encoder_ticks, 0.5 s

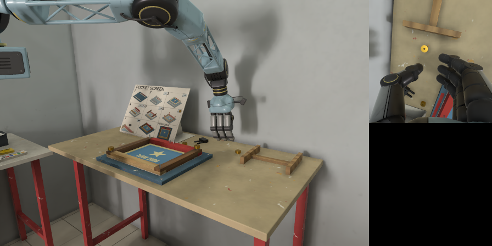R joints 39 87 62 79 90 -56 10, 880 -74 100, 19 -3 -98, -83 -53 -14, 35, tips 0 -30 176, 30 27 178, 0 28 179, -30 27 178. Torso joints 788. Camera 168 -948 433, 48 84 -25, 86 -50 -2
2489,3037,2752,2947,3070,1412,2161,35,0,-30,176,30,27,178,0,28,179,-30,27,178,788

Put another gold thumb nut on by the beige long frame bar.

2375,3122,2786,2636,3211,1278,1976,34,0,-30,176,30,27,178,0,29,179,-30,28,178,788
